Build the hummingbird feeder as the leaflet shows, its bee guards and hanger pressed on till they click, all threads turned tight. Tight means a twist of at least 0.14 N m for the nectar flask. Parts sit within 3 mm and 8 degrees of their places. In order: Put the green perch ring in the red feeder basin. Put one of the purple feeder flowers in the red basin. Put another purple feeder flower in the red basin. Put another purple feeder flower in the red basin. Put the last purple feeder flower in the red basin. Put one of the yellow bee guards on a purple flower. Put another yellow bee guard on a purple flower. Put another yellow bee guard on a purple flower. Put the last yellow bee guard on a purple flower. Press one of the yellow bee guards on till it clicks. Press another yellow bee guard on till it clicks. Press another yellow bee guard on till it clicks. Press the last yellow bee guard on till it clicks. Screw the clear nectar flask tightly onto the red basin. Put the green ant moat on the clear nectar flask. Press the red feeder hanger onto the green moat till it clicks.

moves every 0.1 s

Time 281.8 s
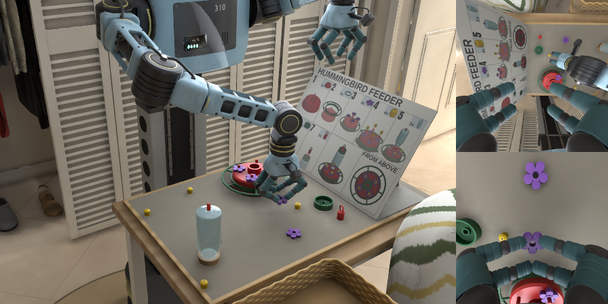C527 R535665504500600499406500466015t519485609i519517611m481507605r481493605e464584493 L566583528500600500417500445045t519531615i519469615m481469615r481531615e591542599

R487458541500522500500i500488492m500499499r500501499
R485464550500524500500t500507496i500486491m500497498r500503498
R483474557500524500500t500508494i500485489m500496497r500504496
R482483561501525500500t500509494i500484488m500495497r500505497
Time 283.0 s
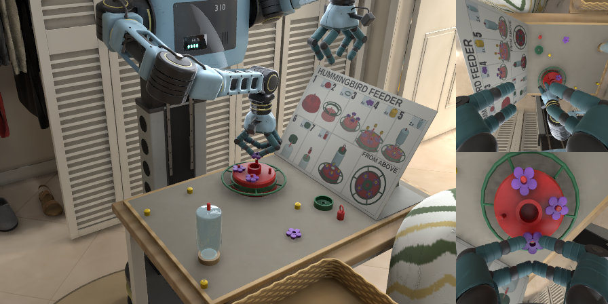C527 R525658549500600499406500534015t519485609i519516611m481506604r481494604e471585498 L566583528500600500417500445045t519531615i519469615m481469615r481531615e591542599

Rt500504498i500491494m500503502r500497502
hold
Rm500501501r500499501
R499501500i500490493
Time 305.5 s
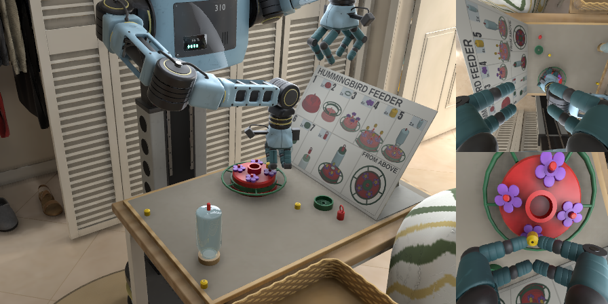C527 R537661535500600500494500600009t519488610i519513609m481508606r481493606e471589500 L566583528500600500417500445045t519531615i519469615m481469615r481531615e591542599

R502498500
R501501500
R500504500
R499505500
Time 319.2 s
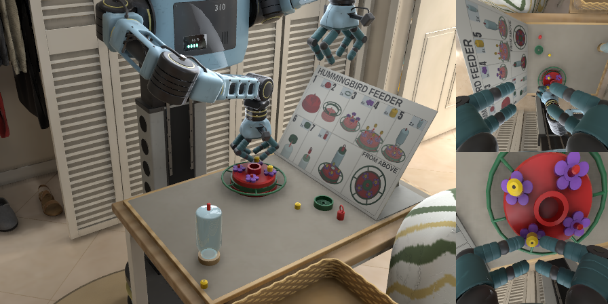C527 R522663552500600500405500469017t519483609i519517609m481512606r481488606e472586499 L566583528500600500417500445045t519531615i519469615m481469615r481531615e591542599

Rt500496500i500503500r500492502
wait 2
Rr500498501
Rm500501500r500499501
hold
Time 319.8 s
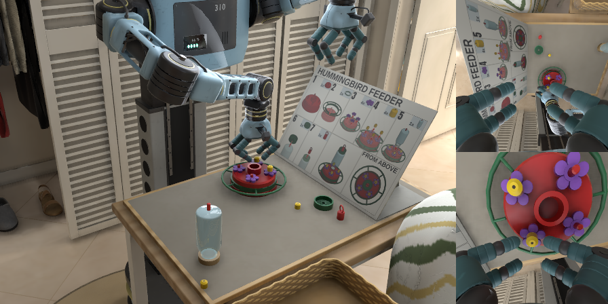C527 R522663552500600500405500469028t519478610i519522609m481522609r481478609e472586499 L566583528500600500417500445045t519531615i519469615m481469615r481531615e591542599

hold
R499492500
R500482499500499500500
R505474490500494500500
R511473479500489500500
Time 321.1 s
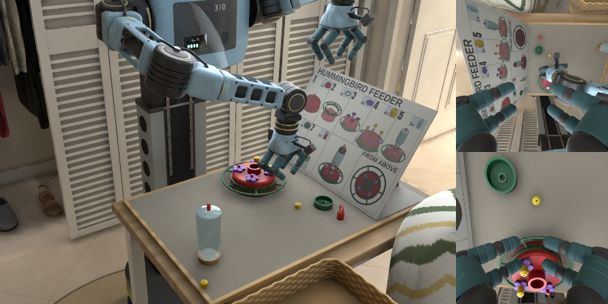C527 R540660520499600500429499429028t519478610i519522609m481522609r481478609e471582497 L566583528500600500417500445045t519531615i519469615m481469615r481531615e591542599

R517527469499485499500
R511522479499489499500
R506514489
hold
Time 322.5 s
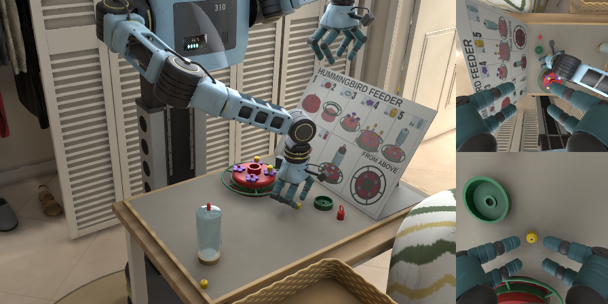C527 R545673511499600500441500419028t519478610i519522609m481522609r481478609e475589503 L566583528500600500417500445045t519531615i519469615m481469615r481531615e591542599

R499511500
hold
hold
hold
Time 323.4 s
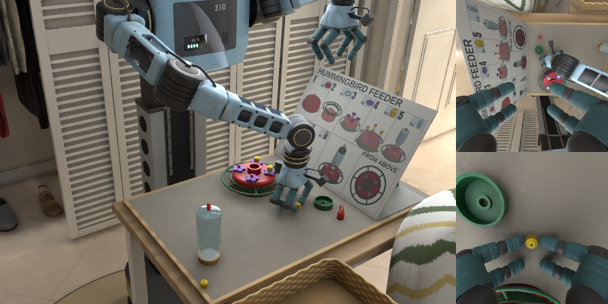C527 R545676511500600500441500419019t519482609i519518609m481518609r481482609e475591503 L566583528500600500417500445045t519531615i519469615m481469615r481531615e591542599

Rt500505500i500495500m500495500r500505500
Rt500505500i500495500m500495500r500505500
Rt500501500i500497500m500495500r500505500
Rt500502499i500497498m500498499r500502499
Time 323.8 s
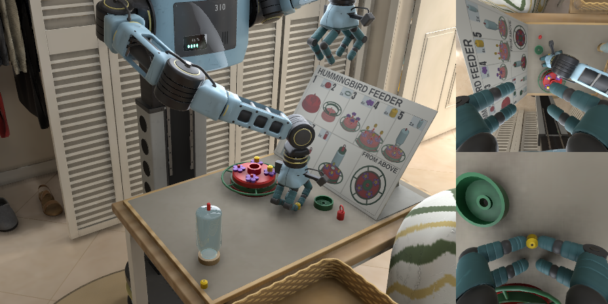C527 R545676511500600500441500419011t519486610i519514610m481512609r481488609e475590503 L566583528500600500417500445045t519531615i519469615m481469615r481531615e591542599

Rt500505496i500493495m500495496r500505496
Rt500508494i500489491m500492493r500508493
Rt500508494i500488491m500492493r500508493
Rt500508495i500487492m500494496r500507496
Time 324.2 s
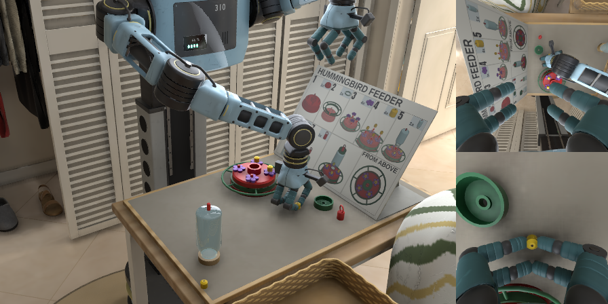C527 R545676511500600500441500419009t519488608i519513608m481506604r481494604e475591503 L566583528500600500417500445045t519531615i519469615m481469615r481531615e591542599

hold
Ri500488492r500504498
hold
hold
R499491500
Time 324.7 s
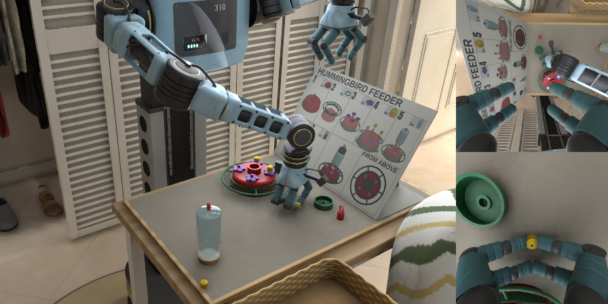C527 R545676511500600500441500419009t519488608i519513609m481506604r481495605e475591503 L566583528500600500417500445045t519531615i519469615m481469615r481531615e591542599

R498480501500499500500
R493466504500494500500
R486458509500487500500
R473457517500481500500
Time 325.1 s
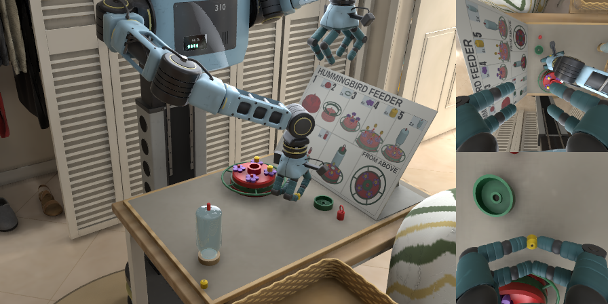C527 R543667512500600500445500416009t519488608i519513609m481506604r481495605e473586499 L566583528500600500417500445045t519531615i519469615m481469615r481531615e591542599

R460461526500478500500
R448471533500476501500
R442481538500475501500
R438492540501474501500
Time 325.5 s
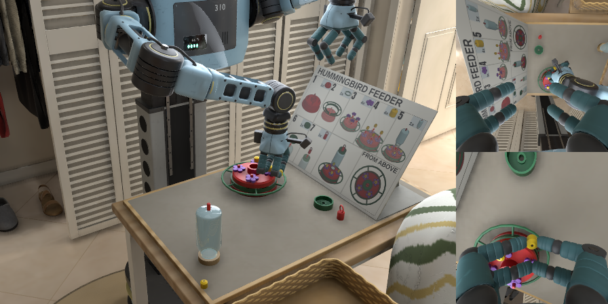C527 R530657521501600499468500405009t519488608i519513609m481506604r481495605e464578492 L566583528500600500417500445045t519531615i519469615m481469615r481531615e591542599

R438500540501474501500
R442508537501476501500
R449512534501479501500e488497494
R460514527501483501500e493500497
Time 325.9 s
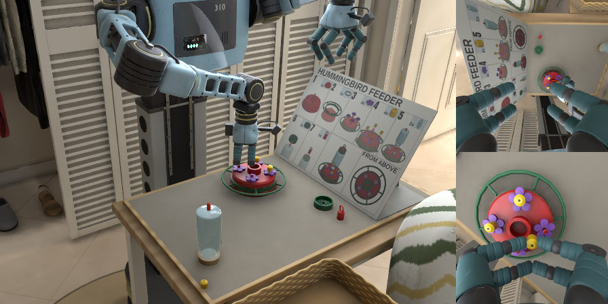C527 R513657533501600500493500400009t519488608i519513609m481506604r481495605e457577488 L566583528500600500417500445045t519531615i519469615m481469615r481531615e591542599

R471513519501488501500
R483509511500493501500
R491505506
hold
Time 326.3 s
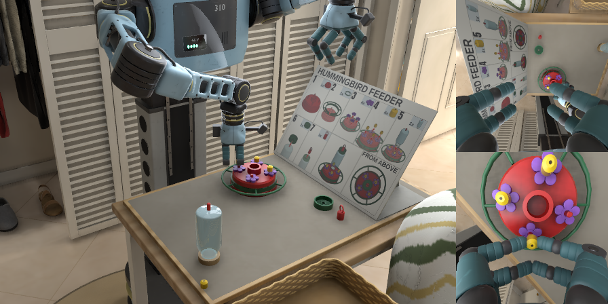C527 R506660538500600500504500400009t519488608i519513609m481506604r481495605e456578488 L566583528500600500417500445045t519531615i519469615m481469615r481531615e591542599

hold
hold
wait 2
R500502501
R501503501
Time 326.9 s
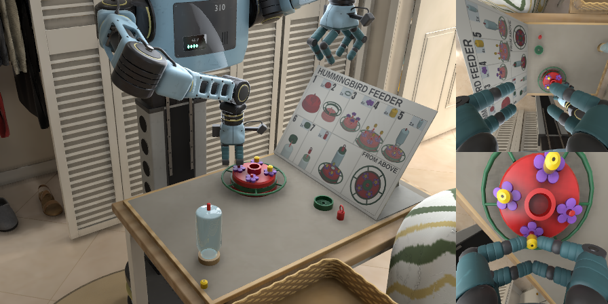C527 R506661539500600500504500400009t519488608i519513609m481506604r481495605e456578488 L566583528500600500417500445045t519531615i519469615m481469615r481531615e591542599

R501505501
R500506501
R500507501t500508496i500487490
R499507500
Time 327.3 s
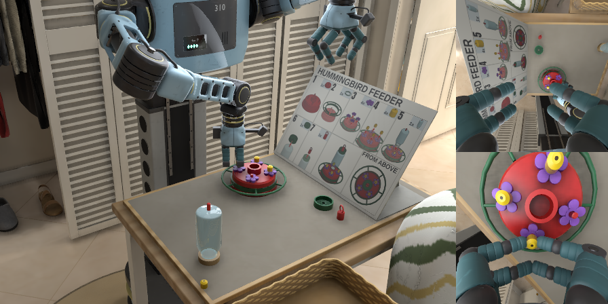C527 R506662539500600500504500400008t519488609i519512609m481506604r481495605e457579489 L566583528500600500417500445045t519531615i519469615m481469615r481531615e591542599

R499507500
R499506500
hold
hold
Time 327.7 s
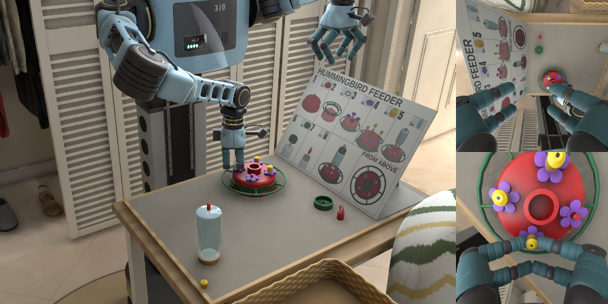C527 R506663539500600500504500400008t519488609i519512609m481506604r481495605e457579489 L566583528500600500417500445045t519531615i519469615m481469615r481531615e591542599

R499502501
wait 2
Rt500504498i500494496m500498499r500502499
Rt500499500i500500501m500499500r500499500
Rt500498500i500502500m500502500r500498500
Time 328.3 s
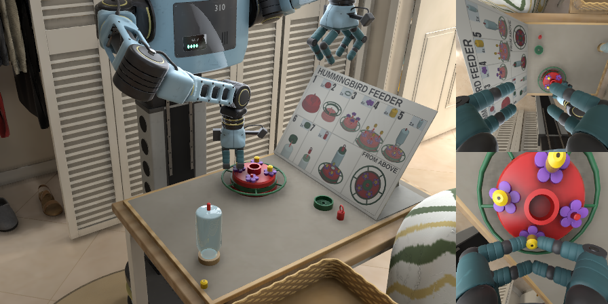C527 R506664539500600500504500400010t519487609i519513609m481506605r481494605e457580489 L566583528500600500417500445045t519531615i519469615m481469615r481531615e591542599

Rt500496500i500504500m500504500r500496500
Rt500490500i500510499m500512501r500488501
Rt500490500i500511500m500512503r500488503
Rt500495500i500505500m500510503r500489503
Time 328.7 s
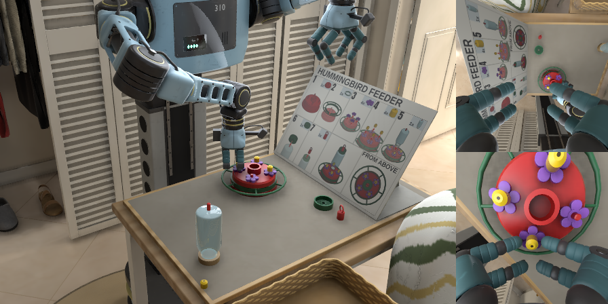C527 R506664539500600500504500400027t519478609i519521609m481515606r481485607e457580489 L566583528500600500417500445045t519531615i519469615m481469615r481531615e591542599

Rm500506502
hold
Rt500501500m500502501r500498501
hold
Rm500501501
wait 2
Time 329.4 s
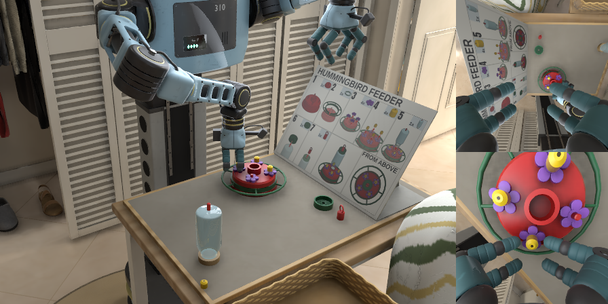C527 R506664539500600500504500400028t519478609i519522609m481521609r481478609e457580489 L566583528500600500417500445045t519531615i519469615m481469615r481531615e591542599

R499492500
R497482499500499500500
R489474490500498500500
R479470479500497500500
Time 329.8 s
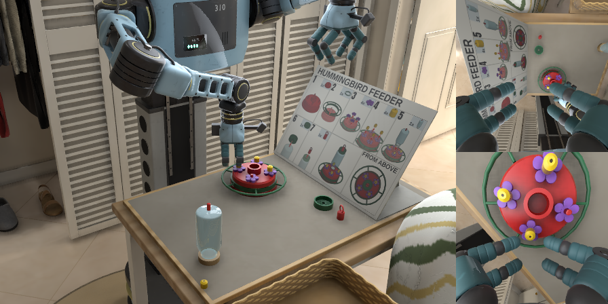C527 R505658537500600500505500400028t519478609i519522609m481522609r481478609e455577488 L566583528500600500417500445045t519531615i519469615m481469615r481531615e591542599

R469468467500496500500
R464467458500495500500
R462469452500494501500
R463472447500494501500
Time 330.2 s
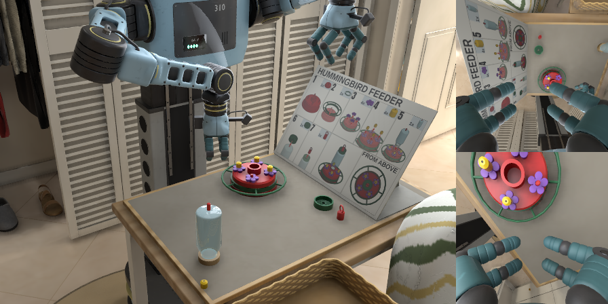C527 R494648525501600500511500401028t519478609i519522609m481522609r481478609e438569483 L566583528500600500417500445045t519531615i519469615m481469615r481531615e591542599

R466475443500494501500
R468479440500495501500
R470483438500495501500
R472487435499494501500e446490513
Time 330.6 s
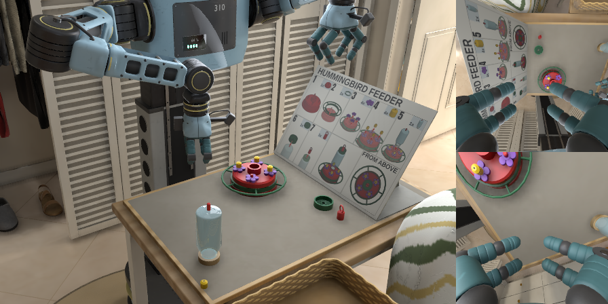C527 R483641506500600501517501401028t519478609i519522609m481522609r481478609e415564485 L566583528500600500417500445045t519531615i519469615m481469615r481531615e591542599

R475491433499494500500
R479494431499494500500
R482499430499494501500
R485503430499495501500
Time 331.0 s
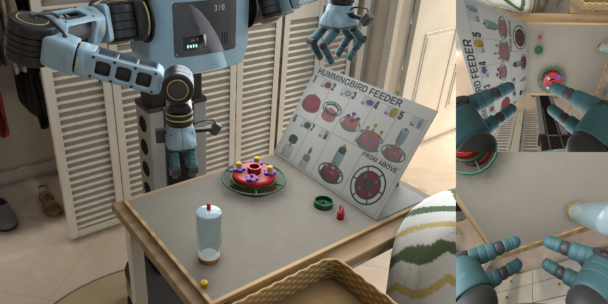C527 R477639488500600501522501403028t519478609i519522609m481522609r481478609e403563490 L565583528500600500417500445045t519531615i519469615m481469615r481531615e591542599

R489508429499495501500
R492512429499495500500
R496517430499494500500
R501521431499494500500
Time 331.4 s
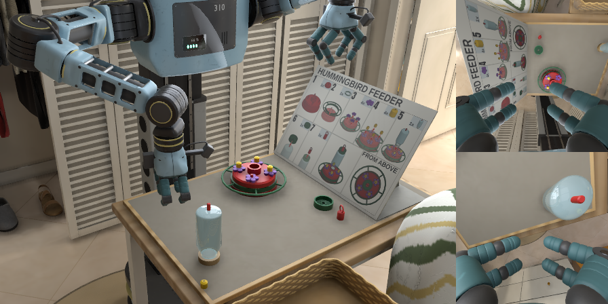C527 R473643463500600501529501404028t519478609i519522609m481522609r481478609e404564489 L565583528500600500417500445045t519531615i519469615m481469615r481531615e591542599

R507528435499494500500
R513533438499494500500e546512488
R520540445498494500500
R525544452498494500500
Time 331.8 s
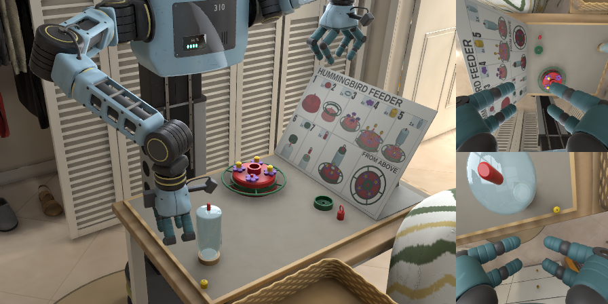C527 R477653443500600502535502406028t519478609i519522609m481522609r481478609e417569485 L565583528500600500417500445045t519531615i519469615m481469615r481531615e591542599

R529545464498495500500
R530542474498495499500
R526535485
R520526492498497499500
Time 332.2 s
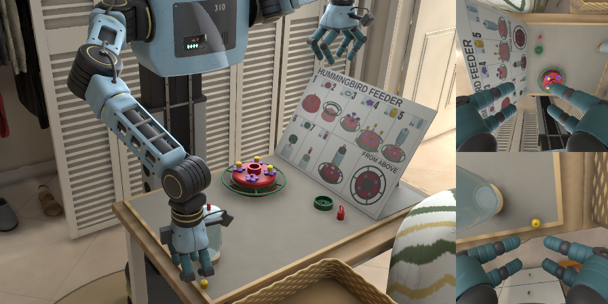C527 R485665435500600502539502408028t519478609i519522609m481522609r481478609e435578484 L566583528500600500417500445045t519531615i519469615m481469615r481531615e591541599

R512516497
R506509499
hold
hold
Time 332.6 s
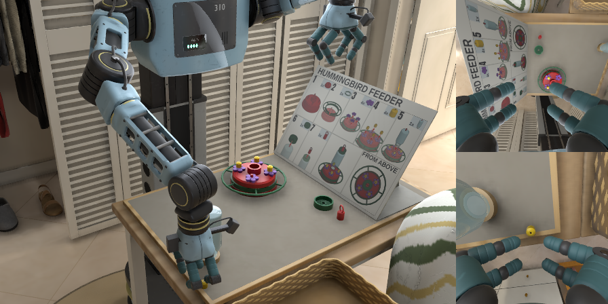C527 R487668434500600501541500409028t519478609i519522609m481522609r481478609e440582485 L566583528500600500417500445045t519531615i519469615m481469615r481531615e591541599

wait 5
R500500502
hold
hold
hold
R499509502
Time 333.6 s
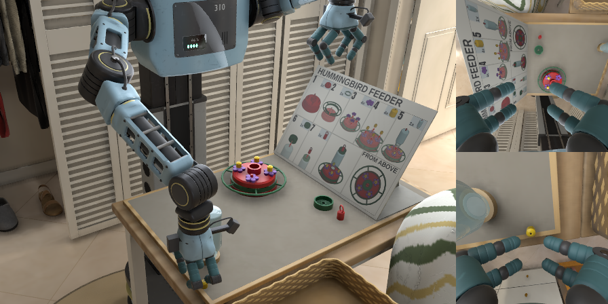C527 R487668434500600500540500409028t519478609i519522609m481522609r481478609e440582485 L566583528500600500417500445045t519531615i519469615m481469615r481531615e591542599

R499517503
R499521503
R499519502
R499515502
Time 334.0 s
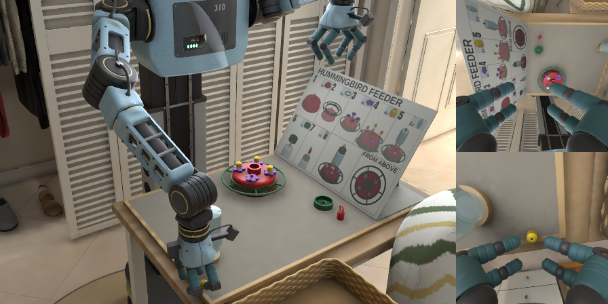C527 R487673434500600500540500409028t519478609i519522609m481522609r481478609e442585486 L566583528500600500417500445045t519531615i519469615m481469615r481531615e591542599

R500510501
hold
hold
hold
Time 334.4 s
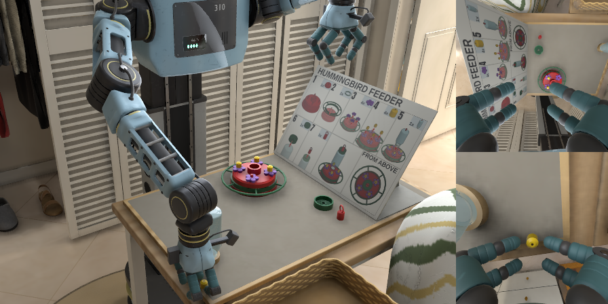C527 R487676434500600500540500409028t519478609i519522609m481522609r481478609e443587487 L566583528500600500417500445045t519531615i519469615m481469615r481531615e591542599

hold
Rt500505500i500495500m500495500r500505500
hold
Rt500505500i500495500m500495500r500505500
Rt500505500i500495500m500495500r500505500
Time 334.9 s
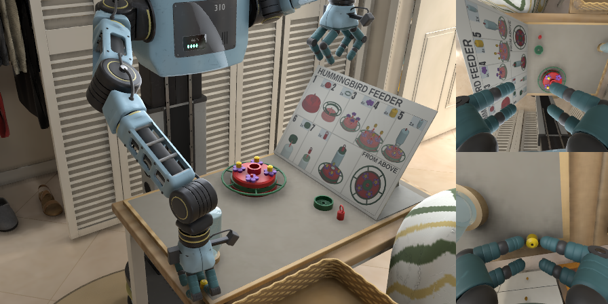C527 R487676435500600500541500409018t519483609i519518609m481517609r481483609e443587487 L566583528500600500417500445045t519531615i519469615m481469615r481531615e591542599

Rt500505500i500495500m500495500r500505500
Rt500505500i500495500m500495500r500505500
Rt500503500i500498500m500495500r500505500
Rt500502498i500498498m500498498r500502498
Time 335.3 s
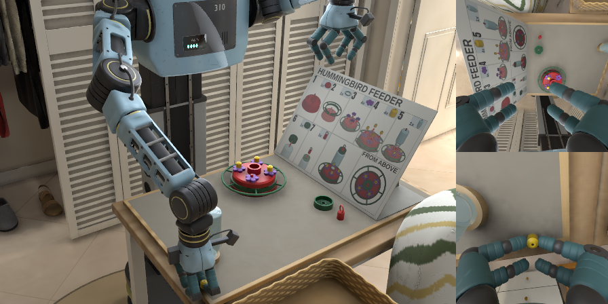C527 R487676435500600500541500409011t519487610i519515610m481511609r481489609e443587487 L566583528500600500417500445045t519531615i519469615m481469615r481531615e591542599

Rt500504496i500493495m500495496r500505496
Rt500507494i500488492m500492493r500508493
Ri500488492m500492494r500508494
Rt500508495i500488492m500494496r500506496
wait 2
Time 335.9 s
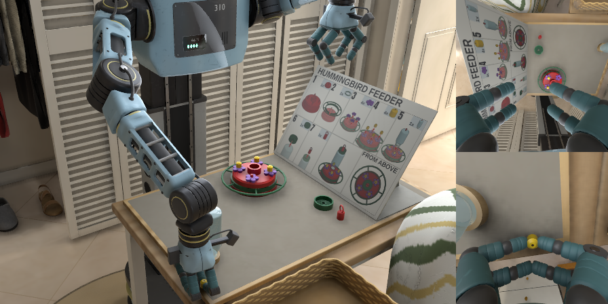C527 R487676435500600500541500409009t519488608i519513608m481506604r481494604e443587487 L566583528500600500417500445045t519531615i519469615m481469615r481531615e591542599

R499491501t500507496i500488492
R498480502
R491467504500499500500
R483457509500497500500
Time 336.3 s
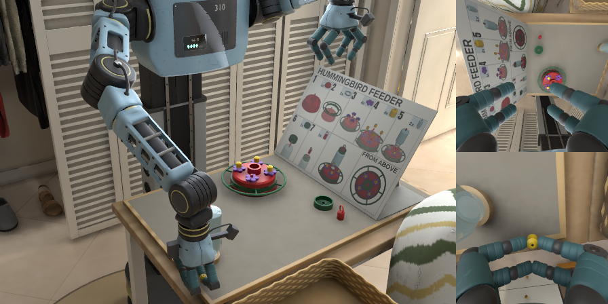C527 R487671435500600500541500409009t519488608i519513608m481506604r481494604e439583485 L566583528500600500417500445045t519531615i519469615m481469615r481531615e591542599

R476449516500495501500
R473444524500494500500e447457495
R474444534500493500500
R477447543501493500500
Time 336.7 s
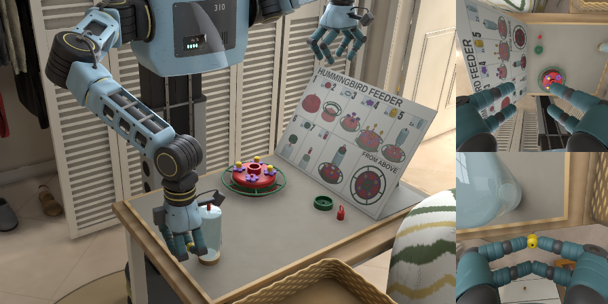C527 R481656439500600499545499411009t519488608i519513608m481506604r481494604e423570484 L565583528500600500417500445045t519531615i519469615m481469615r481531615e591541599

R483455553501493501500
R489464561501493501500
R496475567501493501500
R503485571501493501500
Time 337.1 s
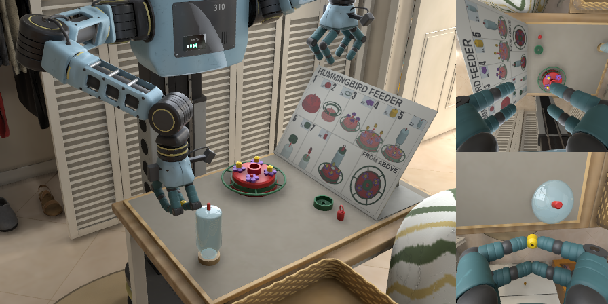C527 R476641458500600499553499415009t519488608i519513608m481506604r481494604e409564487 L565583528500600500417500445045t519531615i519469615m481469615r481531615e591541599

R511495572501493500500
R516502572501492500500
R522509571501492500500e521497494
R525514569501493500500e531498492
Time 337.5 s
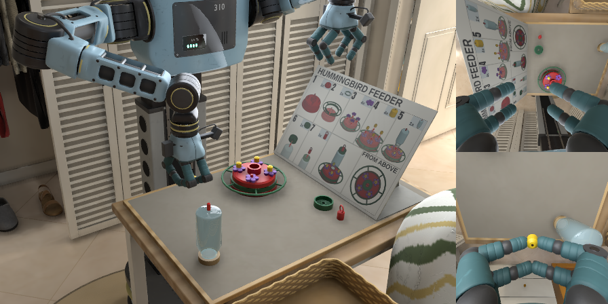C527 R481640480500600499559499420009t519488608i519513608m481506604r481494604e409563487 L565583528500600500417500445045t519531615i519469615m481469615r481531615e591541599

R529519567501493500500e543500491
R532523564501493500500
R536525562501493500500
R539527559501493500500
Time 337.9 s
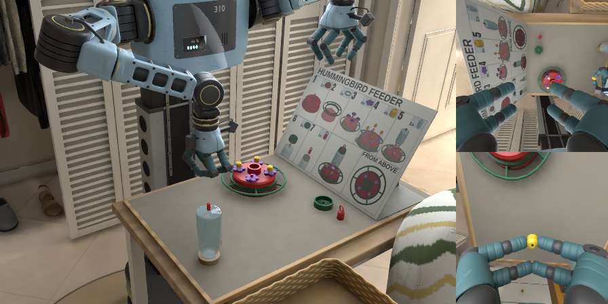C527 R492647499499600499565499424009t519488608i519513608m481506604r481494604e423564484 L566583528500600500417500445045t519531615i519469615m481469615r481531615e591542599

R542528556501492500500
R545529552501492499500
R544528546501493499500
R542526539501494499500
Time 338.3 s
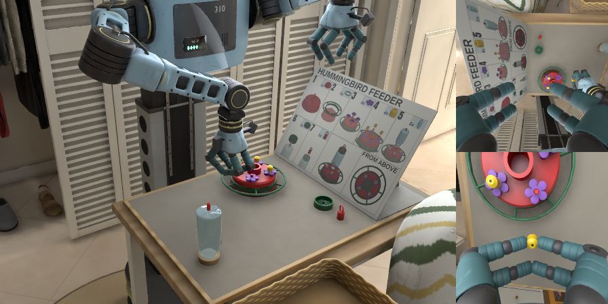C527 R506655515499600499571500430009t519488608i519513608m481506604r481494604e444570484 L566583528500600500417500445045t519531615i519469615m481469615r481531615e591542599

R534520529501495499500
R526515520
R515509512
R507505506
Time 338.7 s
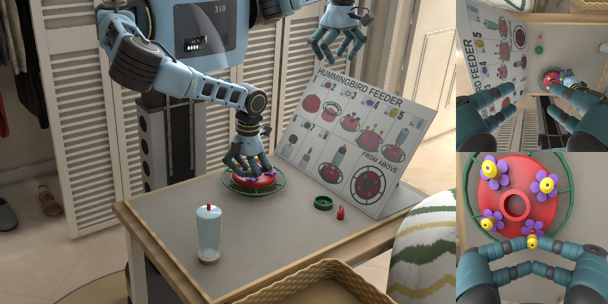C527 R515660522499600500574501433009t519488608i519513608m481506604r481494604e456575488 L566583528500600500417500445045t519531615i519469615m481469615r481531615e591542599

hold
hold
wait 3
R499502501
hold
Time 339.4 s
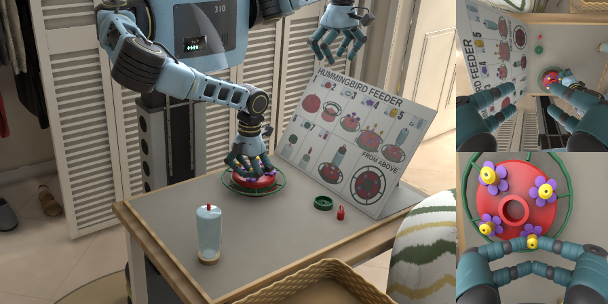C527 R516661523500600500574500433009t519488608i519513608m481506604r481494604e456575488 L566583528500600500417500445045t519531615i519469615m481469615r481531615e591542599

R499503501
R499505501
R499506501
R499507500
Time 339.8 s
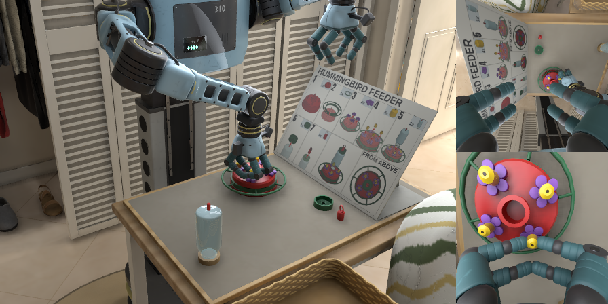C527 R516662523499600500574500433009t519488608i519513608m481506604r481494604e457576488 L566583528500600500417500445045t519531615i519469615m481469615r481531615e591542599

R499507500
R499506500
hold
hold
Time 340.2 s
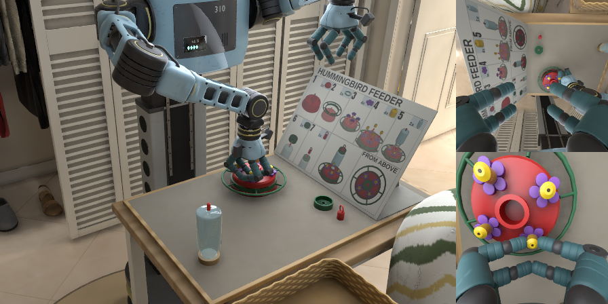C527 R516663523500600500574500433009t519488608i519513608m481506604r481494604e457576488 L566583528500600500417500445045t519531615i519469615m481469615r481531615e591542599

hold
Rt500504498i500494496m500498499r500502499
Rt500499500i500500501m500501500r500501500
Rt500498500i500502500m500502500r500498500
Rt500496500i500504500m500504500r500496500
Rt500491500i500510500m500511501r500488501
Rt500490500i500511500m500512503r500488503
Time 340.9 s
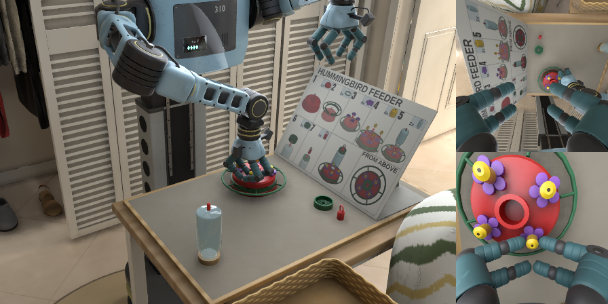C527 R516664523500600500574500433018t519483609i519518609m481511605r481490605e457577488 L566583528500600500417500445045t519531615i519469615m481469615r481531615e591542599

Rt500494500i500505500m500510503r500489503
Rt500499500m500506502
Ri500498500m500504501
Rm500502501r500498501
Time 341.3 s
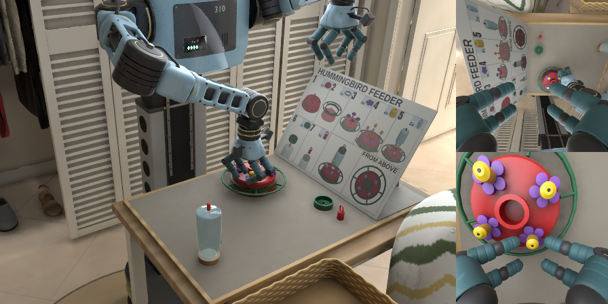C527 R516664523500600500574500433028t519478609i519522609m481521608r481479608e457577488 L566583528500600500417500445045t519531615i519469615m481469615r481531615e591542599

hold
Rm500501501r500499501
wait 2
R499492501t500505500i500495500m500495500r500505500
R498484502
R494481507500503500500t500505500m500495500r500505500
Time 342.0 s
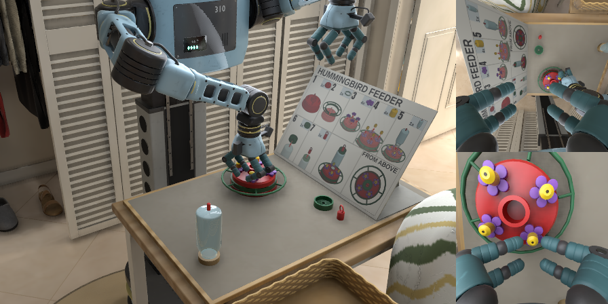C527 R516661523500600500574500433020t519482609i519518609m481518609r481482609e456575488 L566583528500600500417500445045t519531615i519469615m481469615r481531615e591542599

R489484514500507500500t500505500i500495500m500495500r500505500
R483490522500512500500t500505500i500495500m500495500r500505500
R479496527500515500500t500505500m500495500r500505500
R478499528500516500500t500505500i500495500m500495500r500505500
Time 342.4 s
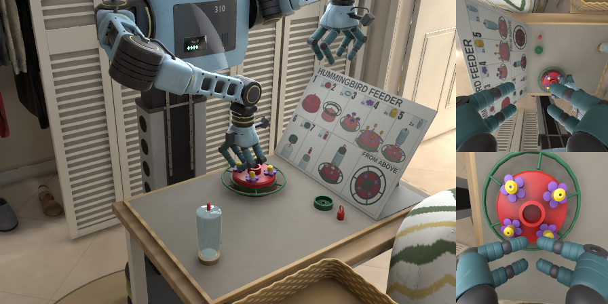C527 R511657530500600500565500424009t519488609i519513609m481513609r481487609e455574487 L566583528500600500417500445045t519531615i519469615m481469615r481531615e591542599

R480501526500515500500t500505500i500495500m500495500r500505500
R485503520500512500500t500505500m500495500r500505500
R490505514t500505500i500495500m500495500r500505500
R494505507500504500500i500495500m500495500r500505500
